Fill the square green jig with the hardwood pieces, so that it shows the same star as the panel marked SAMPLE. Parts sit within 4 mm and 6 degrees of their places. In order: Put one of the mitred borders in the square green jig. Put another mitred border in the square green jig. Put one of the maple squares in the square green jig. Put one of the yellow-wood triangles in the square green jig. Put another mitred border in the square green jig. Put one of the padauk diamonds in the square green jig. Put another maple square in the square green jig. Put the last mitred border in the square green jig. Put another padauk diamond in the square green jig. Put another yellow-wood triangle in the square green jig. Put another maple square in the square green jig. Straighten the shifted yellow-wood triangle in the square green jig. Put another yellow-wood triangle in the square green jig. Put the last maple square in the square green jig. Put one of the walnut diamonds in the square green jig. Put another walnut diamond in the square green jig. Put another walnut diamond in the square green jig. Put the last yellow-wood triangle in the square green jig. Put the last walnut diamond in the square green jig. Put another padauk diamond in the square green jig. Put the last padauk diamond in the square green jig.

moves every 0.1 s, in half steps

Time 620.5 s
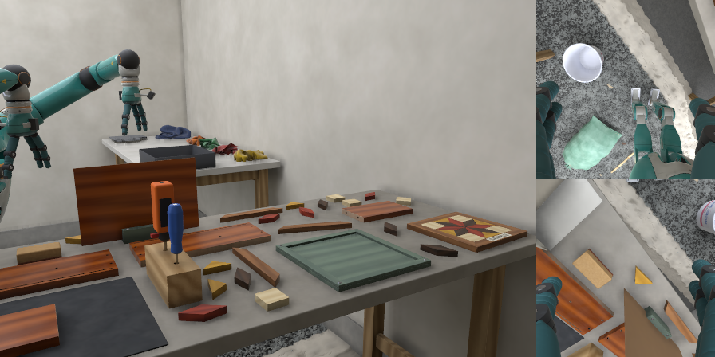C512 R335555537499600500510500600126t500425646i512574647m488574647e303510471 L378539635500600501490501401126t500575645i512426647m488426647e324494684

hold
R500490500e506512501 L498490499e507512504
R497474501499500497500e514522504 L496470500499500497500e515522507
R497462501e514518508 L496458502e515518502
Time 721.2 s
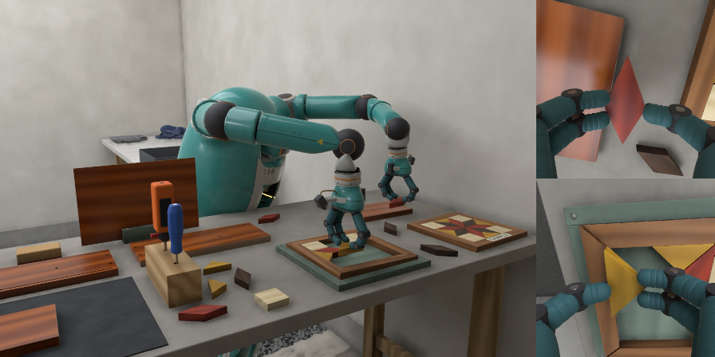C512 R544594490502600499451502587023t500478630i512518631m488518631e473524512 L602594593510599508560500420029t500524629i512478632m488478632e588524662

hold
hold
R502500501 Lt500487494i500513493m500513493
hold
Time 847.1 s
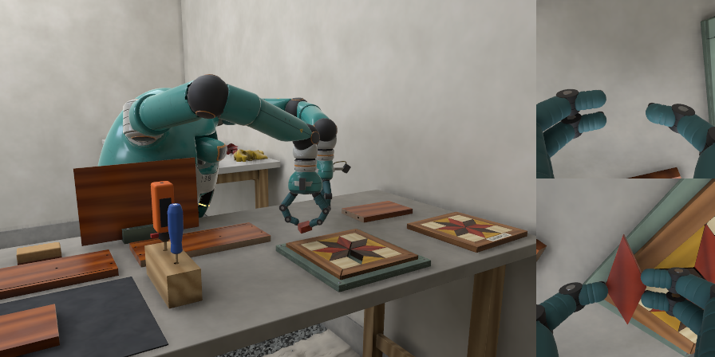C512 R523595529498600492597500477029t500475630i512521631m488522631e467509494 L540594577501600500512500401035t500527630i512475631m488475631e523526649

R568506420496474500500e515522507
R572502425496472500500e518522513
R568506427496472500500e523526519
R564506434494476499500e526526523
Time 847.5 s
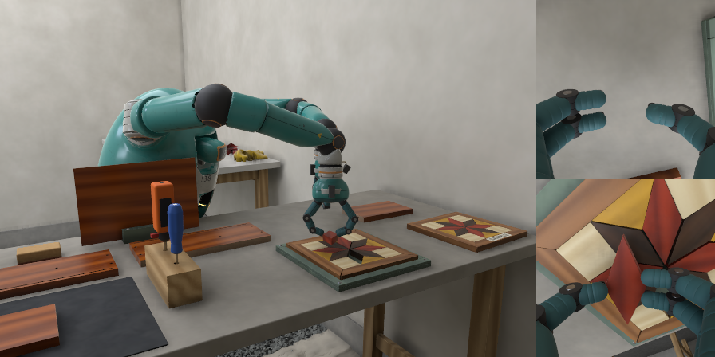C512 R539597511500599489600500497029t500475630i512521631m488522631e471514497 L540594577500600500512500401035t500527630i512475631m488475631e523526649

R557506441496480500500e525526525
R547504454496482500500
R536502464497486498500
R524502477498490499500
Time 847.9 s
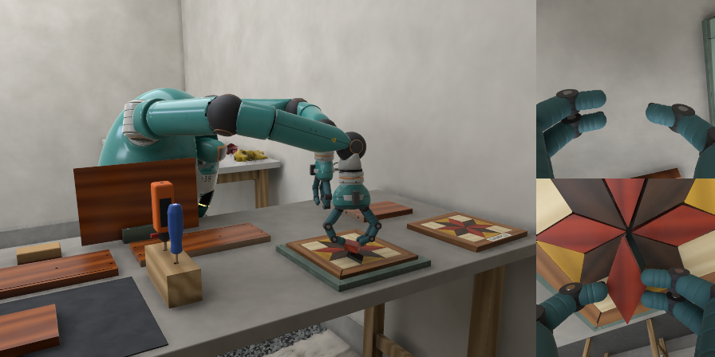C512 R549598500502599487599500510029t500475630i512521631m488522631e477520502 L540594577500600500512500401035t500527630i512475631m488475631e524526649

R509502489498496499500
hold
hold
hold
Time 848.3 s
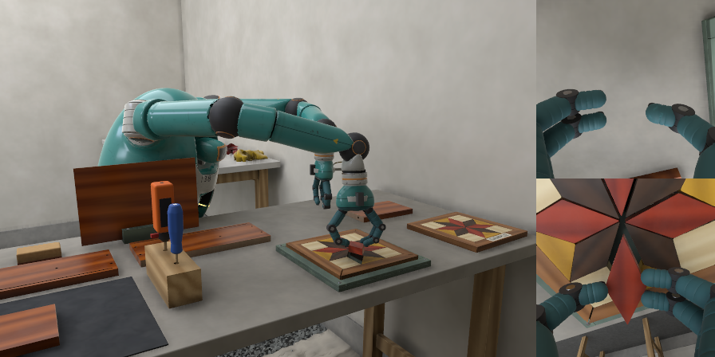C512 R551598499502599486599499512029t500475630i512521631m488522631e477521503 L540594577500600500512500401035t500527630i512475631m488475631e523526649

R500506504501498503500
R500514507502498508500
R501516506
R501512503
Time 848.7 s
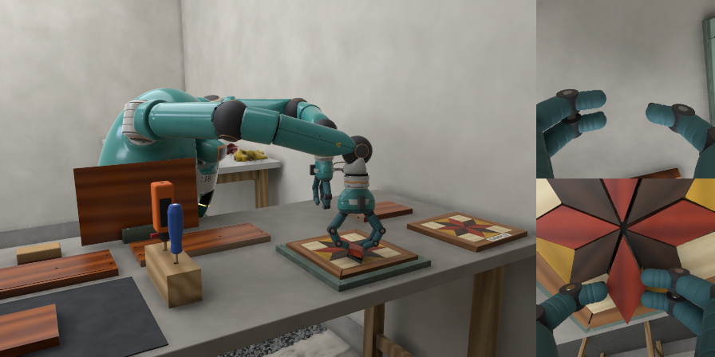C512 R551600500499599487599503513029t500475630i512521631m488522631e479523505 L540594577500600500512500401035t500527630i512475631m488475631e523526649

R499508506
R497506512
R498506511
R501508503
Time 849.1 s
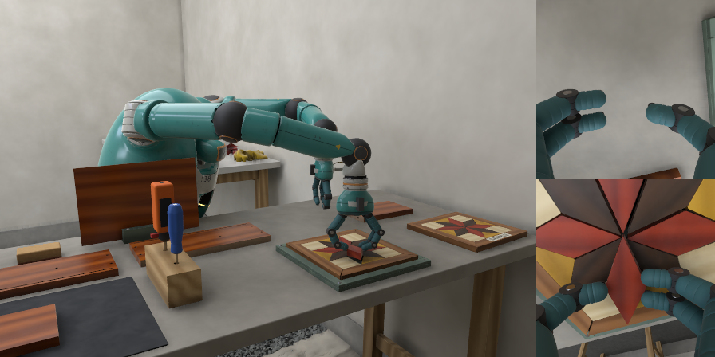C512 R550602502499599487599503513029t500475630i512521631m488522631e479524505 L540594577500600500512500401035t500527630i512475631m488475631e523526649

R501510498
R500510496504500500500
R501510491515502502500
R502510489526502504500
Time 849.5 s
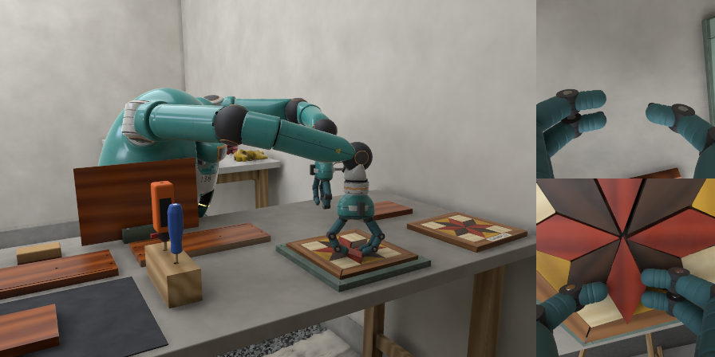C512 R550604501498600492599503513029t500475630i512521631m488522631e480526506 L540594577500600500512500401035t500527630i512475631m488475631e523526649

R500506493520502503500
R500502500507500500500
hold
hold
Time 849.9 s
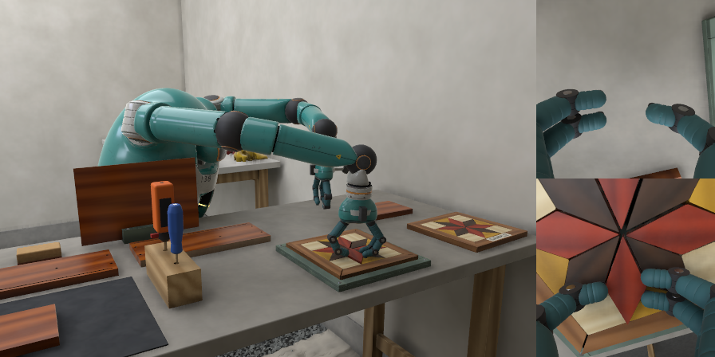C512 R551605501497600501599503512029t500475630i512521631m488522631e480529506 L540594577500600500512500401035t500527630i512475631m488475631e523526649

R499498497t500511494i500492497m500491496
Rt500504498i500497499m500497499
R500496500t500499500i500501500m500501500
Rt500497500i500502500m500502500
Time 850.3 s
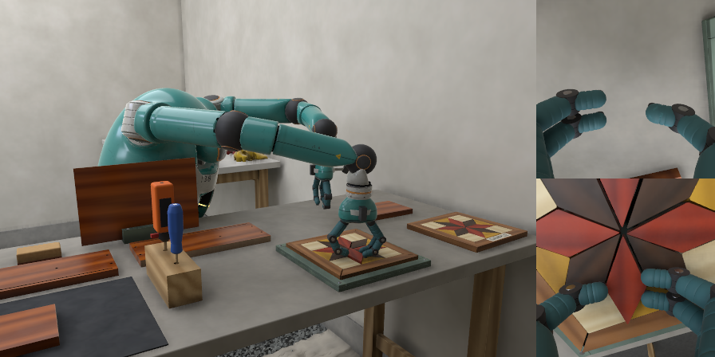C512 R551604500497600501599503512029t500475630i512522631m488522631e480529506 L540594577500600500512500401035t500527630i512475631m488475631e524526649

R500496500t500496500i500504500m500504500
R500494500t500492500i500508500m500508500
R502484501t500494500i500508500m500508500
R500474504t500496500
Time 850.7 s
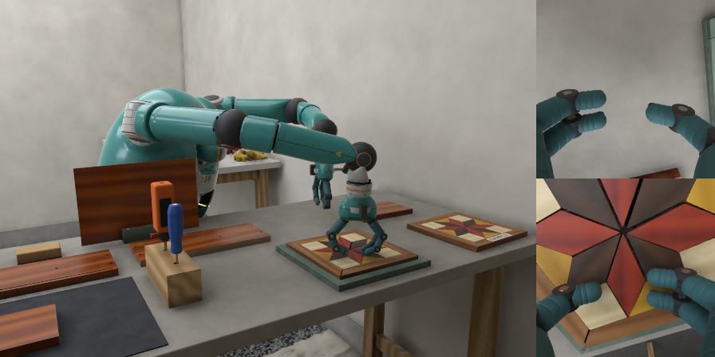C512 R551602500497600501599503512042t500469630i512528631m488528631e480528506 L540594577500600500512500401035t500527630i512475631m488475631e524526649

R493466519500496500500t500499500
R487460537500492500500
R481452554501490498500e482450480
R478446566501488498500
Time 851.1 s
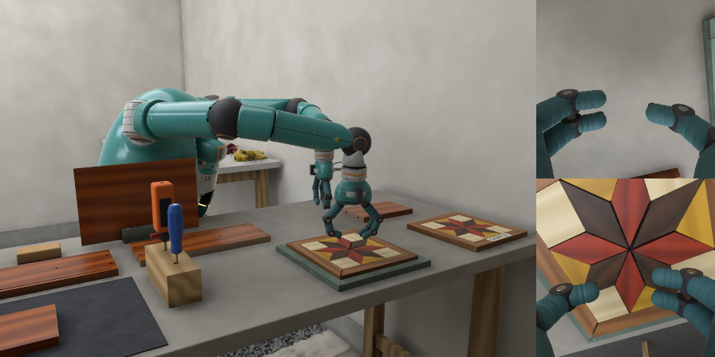C512 R548594508498600501598502518046t500468630i512531631m488531631e476520502 L540594577500600500512500401035t500527630i512475631m488475631e523526649

R476440572501486498500
R475438574500486500500
R476436572500486500500
R477436568501486498500
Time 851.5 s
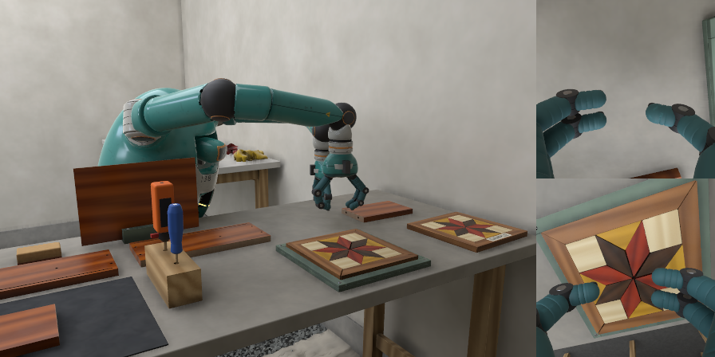C512 R543580524499600500596501528046t500468630i512531631m488531631e473510500 L540594577500600500512500401035t500527630i512475631m488475631e523526649

R479442560501488498500e496460507
R483450551500490500500
R486462541500492500500
R490468531502492501500
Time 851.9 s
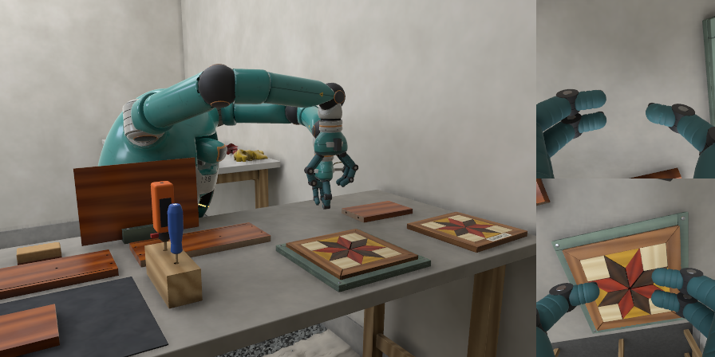C512 R539569535501600500593500536046t500468630i512531631m488531631e472503502 L540594577500600500512500401035t500527630i512475631m488475631e524526649

R493484515
hold
R500500500
hold
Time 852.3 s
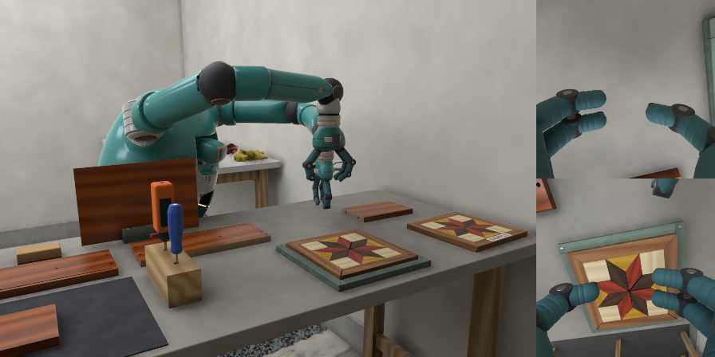C512 R538567537500600500593500538046t500468630i512531631m488531631e472502502 L540594577500600500512500401035t500527630i512475631m488475631e524527649

hold
hold
hold
hold
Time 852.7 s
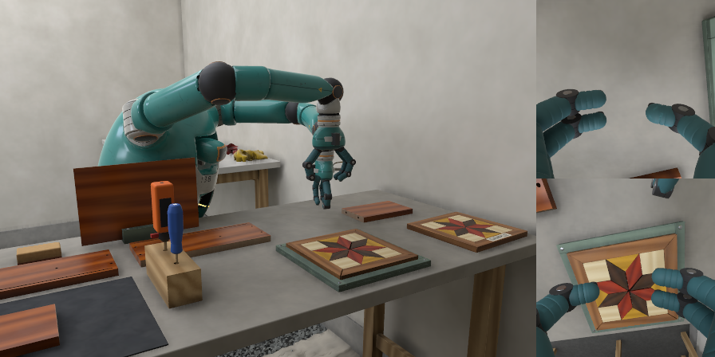C512 R538567537500600500593500538046t500468630i512531631m488531631e472502502 L540594577500600500512500401035t500527630i512475631m488475631e524527649

hold
hold
hold
hold
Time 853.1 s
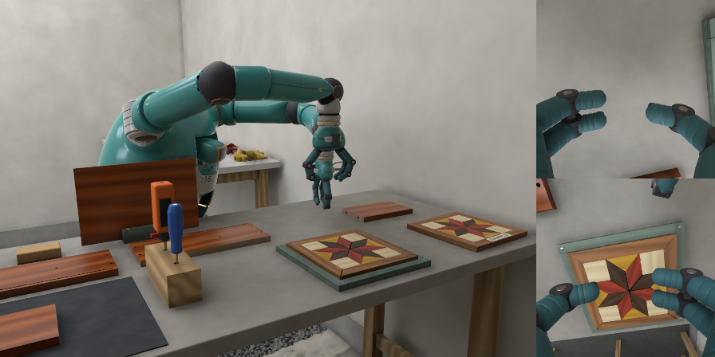C512 R538567537500600500593500538046t500468630i512531631m488531631e472502502 L540594577500600500512500401035t500527630i512475631m488475631e524527649

done
